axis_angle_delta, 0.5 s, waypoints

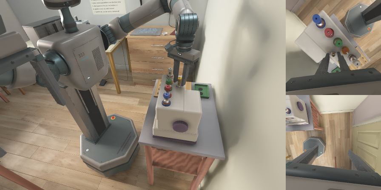R 404 -447 472, 0 0 -100, 0 -100 0, 128. L 602 64 280, 0 1 -100, -93 36 0, 34. Base. Camera 710 -507 693, -37 66 -66, 90 43 -7

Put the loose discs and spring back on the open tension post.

right position: 0.0 0.0 0.0
left position: 0.0 0.0 -1.9; rotation: -0.12 -0.94 -0.32 0.1
base: 0.0 0.0 0.0
